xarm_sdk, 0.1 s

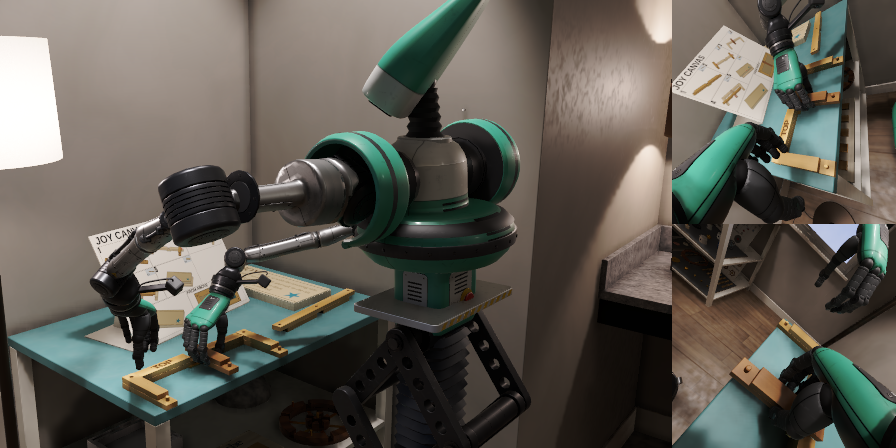R 420 203 35, -1 1 -100, -15 99 1, 23, tips 15 26 124, 21 65 126, 4 64 125, -13 61 122, -27 61 110. L 374 398 120, 0 0 -100, -66 75 0, 60, tips 15 -9 124, 21 -84 125, 4 -85 126, -12 -85 121, -28 -87 109. Base. Camera -706 1076 676, 64 -73 -23, -75 -66 1
right.set_servo_cartesian([420.4, 203.4, 34.6, 179.2, -0.5, -171.3])
right.set_gripper_position(207)
right.move_thumb(15.1, 26.0, 124.2)
right.move_index(21.0, 65.0, 125.5)
right.move_middle(4.3, 63.8, 124.8)
right.move_ring(-12.5, 61.5, 121.5)
right.move_little(-27.4, 60.9, 109.5)
left.set_servo_cartesian([374.0, 397.7, 120.3, -179.9, -0.2, -138.7])
left.set_gripper_position(533)
left.move_thumb(15.1, -9.2, 124.4)
left.move_index(21.2, -84.5, 125.1)
left.move_middle(4.1, -84.5, 125.6)
left.move_ring(-12.4, -85.0, 121.2)
left.move_little(-27.8, -87.0, 109.1)
base.move(0.0, 0.0, 0.0)

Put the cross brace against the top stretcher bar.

right.set_servo_cartesian([422.1, 204.5, 32.4, 185.1, -1.5, -170.9])
right.set_gripper_position(75)
right.move_thumb(14.8, 40.3, 120.3)
right.move_index(20.7, 56.4, 123.2)
right.move_middle(4.4, 61.2, 123.9)
right.move_ring(-12.3, 58.7, 120.5)
left.set_servo_cartesian([374.1, 397.8, 120.4, -179.8, -0.2, -138.7])
left.set_gripper_position(537)
left.move_thumb(15.1, -8.8, 124.6)
left.move_index(21.1, -84.5, 125.1)
left.move_middle(4.1, -84.9, 125.6)
left.move_ring(-12.4, -85.1, 121.2)
left.move_little(-28.0, -86.3, 109.4)
